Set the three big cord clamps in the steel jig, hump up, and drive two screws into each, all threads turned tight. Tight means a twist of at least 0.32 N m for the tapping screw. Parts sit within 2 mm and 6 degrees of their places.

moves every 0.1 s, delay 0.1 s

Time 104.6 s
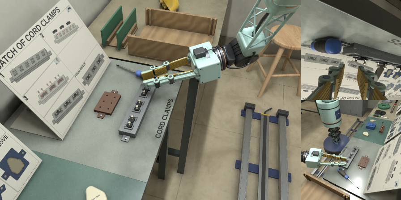C546 R497664439404526490511503401044e580539385

R499498515500520491500
R498498514499521491500
R498500515498522491500
R498501515497522492500
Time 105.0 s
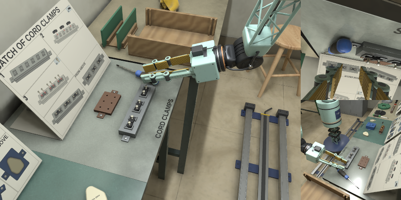C546 R497663446409537519480502402044e576523379

R498502516497523494500
R498504516497522495500
R498505513497518495500
R499506509498513497500
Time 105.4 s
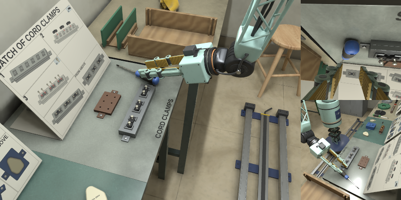C546 R496664452420544542453500411044e568516375

R499503505500508498500
hold
hold
hold
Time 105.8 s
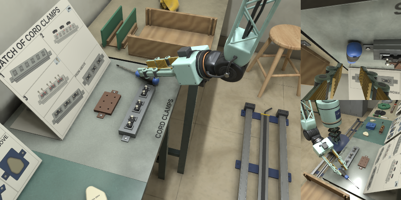C546 R496665454428547551443500418044e563514373

hold
hold
R499507501500500500497
R499513500
R500515500
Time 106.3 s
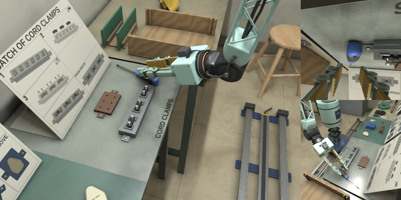C546 R496667455428547551443501418041e563517374

R501512500
R500510500
R500507500
R500503500
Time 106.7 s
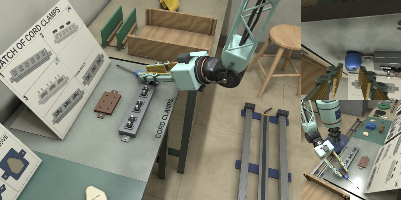C546 R496672455428547551443500418041e562521376

hold
hold
hold
R500500500500500500460
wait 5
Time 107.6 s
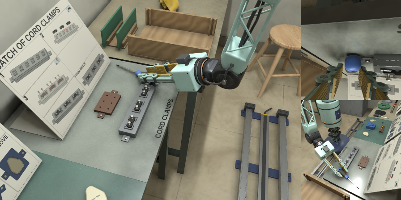C546 R496673455428547551443501418041e562521376

hold
hold
hold
hold
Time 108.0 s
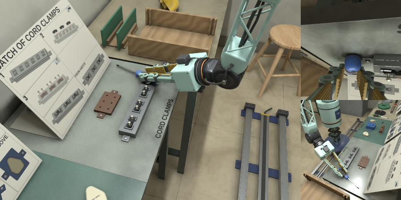C546 R496673455428547551443501418031e562521376

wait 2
R500498500
R500496500
R500495502500498500500
R501496504500496500500
R502497505500495500500
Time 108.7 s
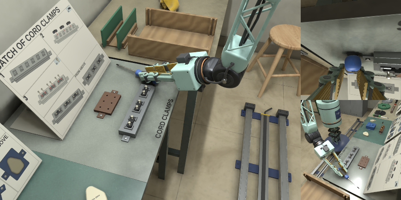C546 R496672455427547550444501417031e564520376

R503499505500495500500
R503502505500496500500
R503504504500497501500
R501504502
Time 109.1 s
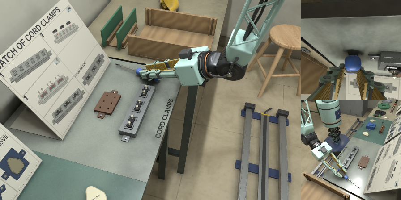C546 R497672457424548544450500413031e567522377

R500504501
hold
hold
hold
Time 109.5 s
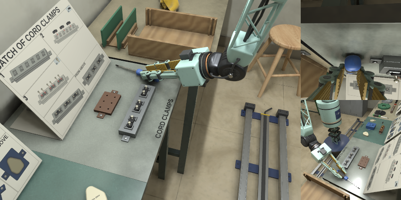C546 R497673458423547544451500413031e567523378

R500500500500499500512
hold
R500500500500500500500
hold
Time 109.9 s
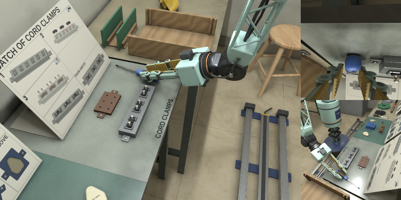C546 R497673458423547543451500413044e567523378

hold
hold
R502501499502500505500
R504502498504501510500
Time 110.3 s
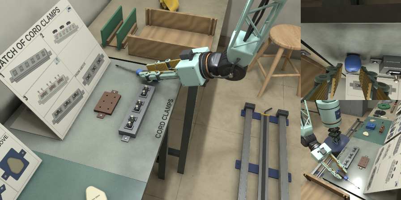C546 R497673458423546544451500413044e567523378

R507504498506501514500
R506504497507500516500
R507505498509499517500
R506505498510499517500
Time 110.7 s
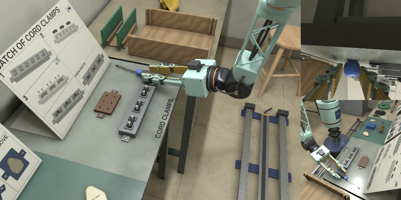C546 R499675456415524548451499413044e574540385

R506505498509499514500
R504504498507499509500
R502502499504500505500
hold
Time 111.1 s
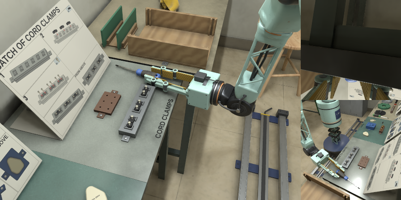C546 R501676456413509548452500412044e576553388

hold
hold
R500500500500500500460
R500500500500500500460
R500500500500500500460
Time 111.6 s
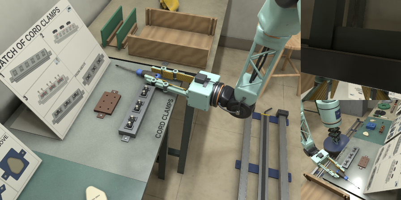C546 R501676456413507549451500413044e577555389

R500500500500500500463
hold
hold
hold
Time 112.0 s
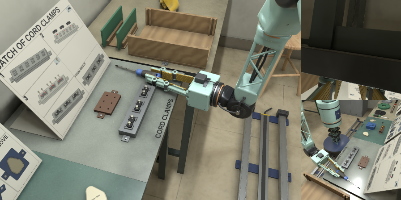C546 R501676456413507548451500413032e577555389

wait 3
R500495500
R500489499
R501478495501499498500
R502469489502499495500
R504464481502499490500
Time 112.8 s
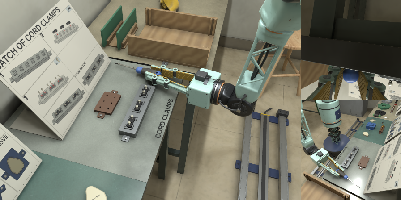C546 R501671455413508549451501413032e577549388

R504464475502498487500
R503465473502496485500
R502468473503495483500
R501470473504494481500
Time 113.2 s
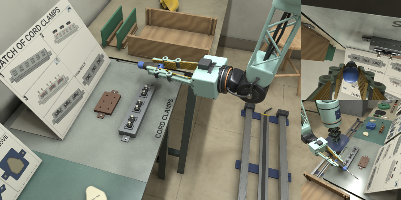C546 R503654444416524548454515412032e576515375

R500471474505493480500
R498472476506492479500
R497473477508490477500
R496473478510487475500
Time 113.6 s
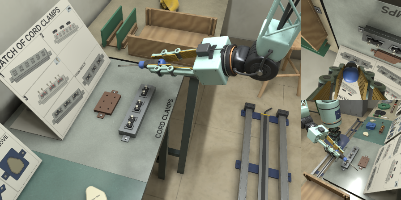C546 R503642433422544544470535411032e572489358

R494475480513484474500
R493478482515482474500
R493482484516479474500
R493484486517476475500
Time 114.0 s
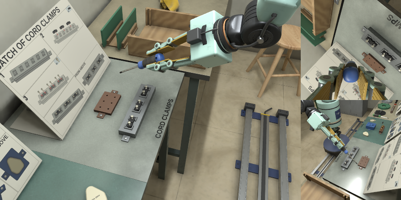C546 R501632424433564537510557419032e566470340

R494486489518473477500
R494488490519471478500
R494490492519470479500
R493491492519468480500
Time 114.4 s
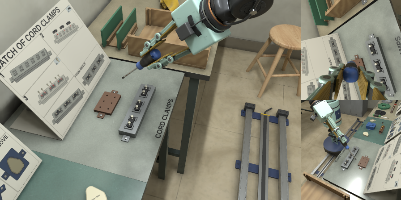C546 R498626419444577531560564452032e561462329

R494492493519467481500
R495493493518466482500
R495494493517465483500
R495495494517464484500
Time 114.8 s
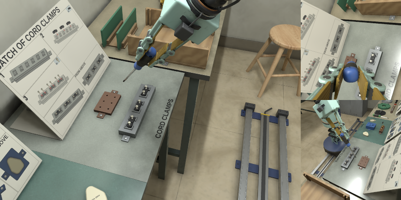C546 R496623416452584527588547509032e557458324

R494496494516464485500
R495496493515463485500
R495495493515463485500
R495495493514463485500
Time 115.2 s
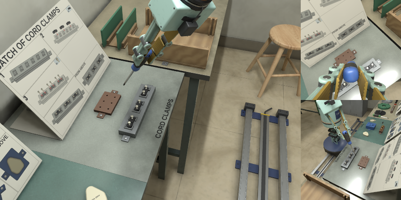C546 R493621413459588522574518565032e553457321

R494496493513462485500
R494496493512461486500
R494497492510462486500
R493497491509462486500
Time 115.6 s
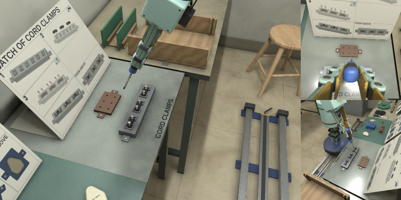C546 R491619410467593518524490596032e549456318

R492498490507462486500
R492499488505463486500
R491499486503463487500
R490500484502464487500
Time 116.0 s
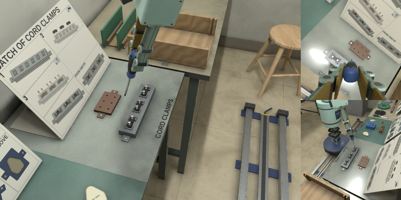C546 R488618406478597512471481594032e544457317

R490504481500465487500
R489508478497466486500
R492513480496474489500
R494516486497483493500
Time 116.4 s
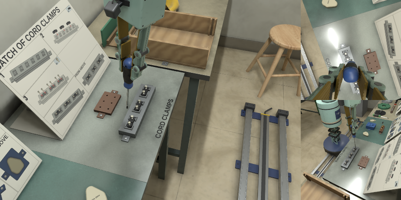C546 R484620398493600504423492564032e535460316

R498512492498491497500
R499505497
hold
hold
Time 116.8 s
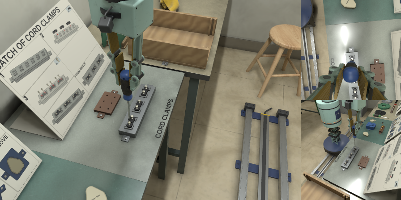C546 R482625393500600500414500550032e530463318

R500504500
R500507500
R499508501
R500507500
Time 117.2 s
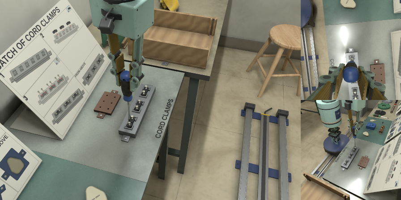C546 R482626394500600500414500550032e530464319

hold
hold
R500504499500517500500
R500504498500534500500
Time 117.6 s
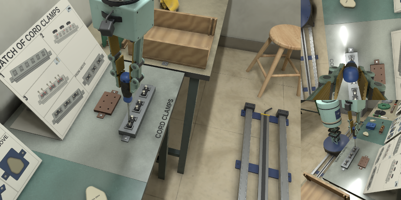C546 R482627394500600500414500550032e529464319

R500504498500532500500
R500504499500516500500
hold
hold
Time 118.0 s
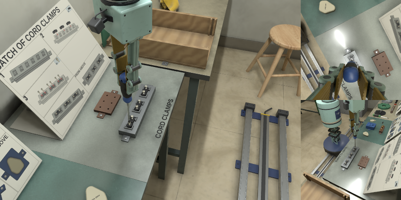C546 R482627393500600500440500580032e529464319

R500504499500517500500
R499504498500534500500
R499504498500532500500
R500504499500516500500
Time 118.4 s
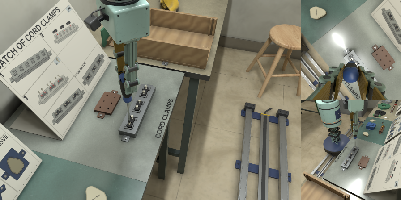C546 R482627393500600500461500592032e529464319

hold
hold
hold
R499504499500517500500
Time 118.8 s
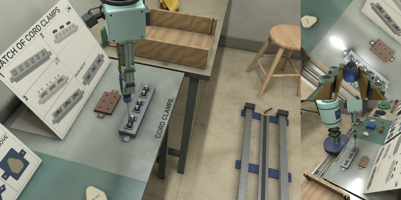C546 R482627393500600500475500597032e529464318

R499504499500534500500
R499504499500532500500
R499504499500516500500
hold
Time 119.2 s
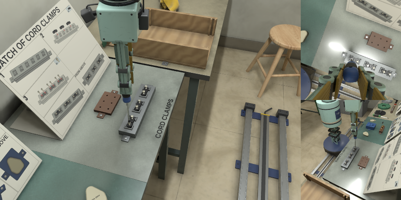C546 R481627393500600500513500599032e529464318

hold
R500504499500517501500
R499504499500534501500
R498505499500540500500
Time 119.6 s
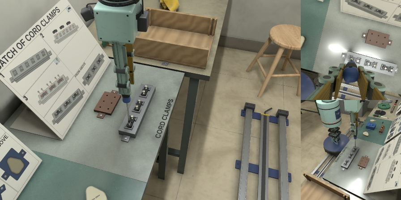C546 R481627392500600500531500595032e529464318

R498505499500540500500
R498505499500540500500
R499505500500541501500
R498505500500541501500
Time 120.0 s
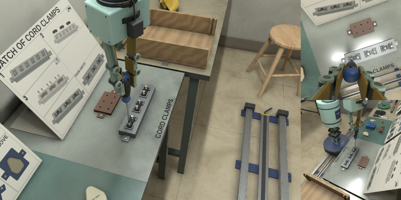C546 R480627392501600501579499561032e528464318

R499505500500541501500
R499505501500541501500
R499505501500541501500
R499505501500540501500
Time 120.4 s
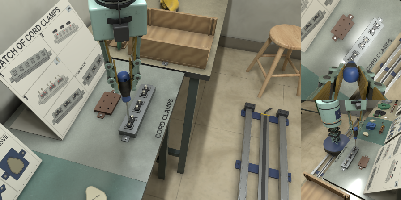C546 R480627393501600501600499505032e528465319

R499505501500540501500
R499505502500541501500
R499505502500541501500
R500505501500541501500
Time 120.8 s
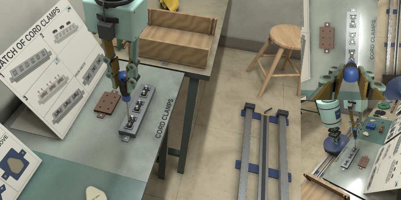C546 R479627393501600500589499454032e527465319

R500505501501541501500
R501505501501541501500
R501505502500542501500
R501505502500542501500
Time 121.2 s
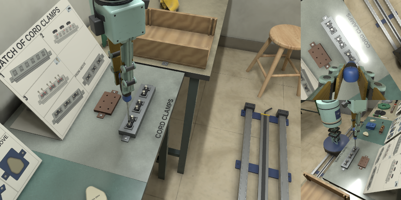C546 R480627394501600500539500408032e527465320

R501505502501542501500
R501505501501543501500
R501505501501542501500
R501505501501541501500
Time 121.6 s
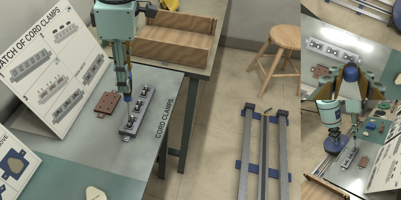C546 R480627395500600499477499403032e528466320

R501505500501539500500
R501505500501526500500
hold
hold
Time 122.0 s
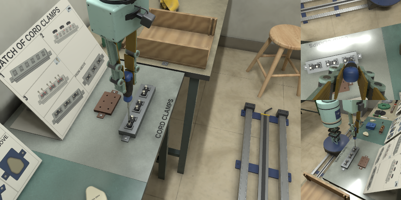C546 R481627395500600499437500422032e528465320

hold
R500499500501496500500
R500494499501488500500
R499493499501475500500
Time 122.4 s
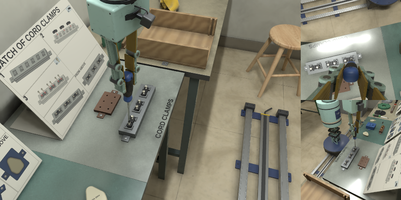C546 R481627395500600500439500420032e528465320

R499497499500465500500
R499500500499461500500
R499500500499460500500
R499499499500460500500
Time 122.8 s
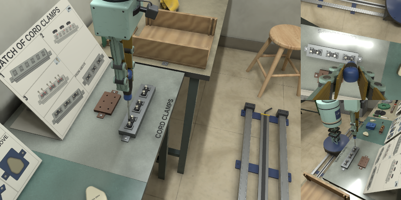C546 R480626395500600500491500400032e529464319

R499500498500460500500
R499500498500460500500
R499500499500460500500
R499500499500460500500
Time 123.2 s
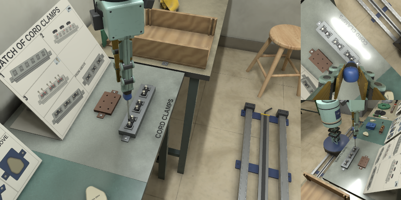C546 R480626394500600500551500414032e528464318

R500500499500460500500
R500500499500461500500
R500499498500461500500
R500499498500460500500
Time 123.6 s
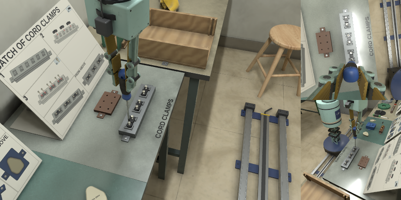C546 R480626393500600500591500459032e528464318

R501500499500460500500
R501500500500460500500
R501500499500461500500
R501499499500461499500
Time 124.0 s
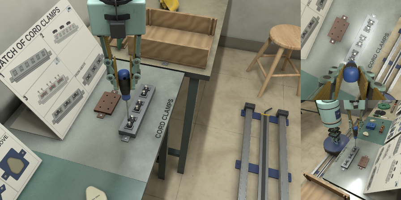C546 R480626393500600500599500512032e529464318

R501499499500461499500
R501500500500461500500
R502500500500461500500
R502500500500461500500
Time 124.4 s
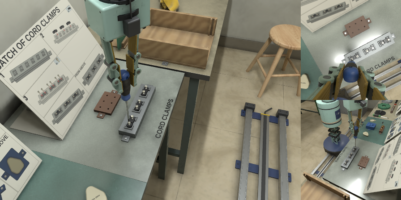C546 R480626393500600500570500571032e529463318

R501500500500461500500
R501500500500461500500
R501499500500461500500
R502499501500461500500
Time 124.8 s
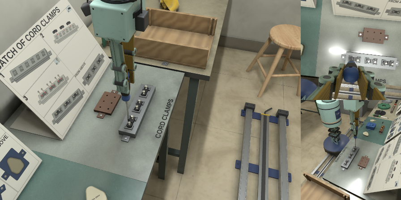C546 R481626393500600500517500599032e529463318

R501500501500461500500
R501501501500461500500
R501501501500461500500
R501501501500462500500
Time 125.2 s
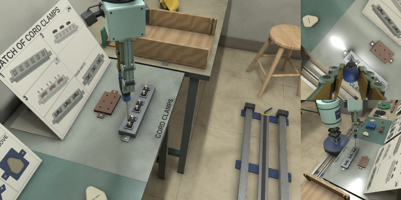C546 R481626393500600500465500594032e530463318

R500502502500462500500
R500502502500461500500
R500503501500471500500
R500506500501490500500
